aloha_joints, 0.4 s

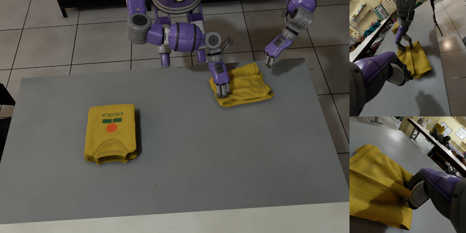R joints 124 4 -101 91 -130 73 -93, 552 126 21, 1 0 -100, 99 17 2, 29, tips 16 28 123, 21 71 125, 4 73 124, -13 71 122. L joints 95 80 -56 99 113 -69 -50, 484 338 82, 0 0 -100, -46 89 0, 0, tips 11 -50 120, 22 -45 124, 3 -55 128, -12 -50 122. Torso joints 276. Base. Camera 1510 -95 1237, -57 1 -82, 9 99 -6
[1.650, 1.399, -0.972, 1.731, 1.975, -1.199, -0.869, 0.00, 0.011, -0.050, 0.120, 0.022, -0.045, 0.124, 0.003, -0.055, 0.128, -0.012, -0.050, 0.122, 2.167, 0.077, -1.760, 1.588, -2.275, 1.281, -1.630, 0.30, 0.016, 0.028, 0.123, 0.021, 0.071, 0.125, 0.004, 0.073, 0.124, -0.013, 0.071, 0.122, 0.276, 0.000, 0.000, 0.000]

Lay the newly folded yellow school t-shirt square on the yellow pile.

[1.762, 1.328, -1.026, 1.672, 1.966, -1.265, -0.865, 0.00, 0.012, -0.046, 0.121, 0.023, -0.048, 0.125, 0.004, -0.050, 0.125, -0.012, -0.051, 0.122, 2.166, 0.078, -1.761, 1.588, -2.272, 1.282, -1.631, 0.33, 0.015, 0.024, 0.124, 0.021, 0.069, 0.124, 0.004, 0.071, 0.125, -0.013, 0.066, 0.122, 0.275, 0.000, 0.000, 0.000]
